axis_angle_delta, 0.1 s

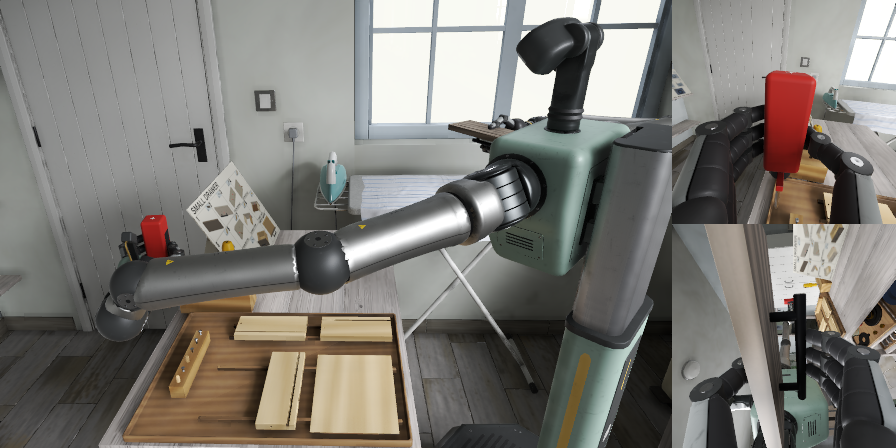R 374 -344 359, 25 97 -1, -1 -1 -100, 47, tips 0 -34 145, 23 31 146, 0 31 146, -23 31 146. L 575 662 288, 78 -62 1, -62 -78 0, 35, tips 0 28 144, 23 -25 147, 0 -25 147, -23 -26 146. Base. Camera -281 982 725, 65 -63 -42, -71 -71 -2

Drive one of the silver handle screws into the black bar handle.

right position: 0.0 0.0 0.1; rotation: 0.99 -0.15 -0.08 0.1; gripper: 3.3; thumb: 0.0 3.6 -1.2; index: 0.0 -2.1 -0.7; middle: 0.0 -2.1 -0.6; ring: 0.0 -2.1 -0.6
left position: 0.0 0.0 0.1; gripper: 2.0; thumb: 0.0 -3.5 -1.6; index: 0.0 2.1 -0.7; middle: 0.0 2.1 -0.7; ring: 0.0 2.0 -0.7
base: 0.0 0.1 1.5
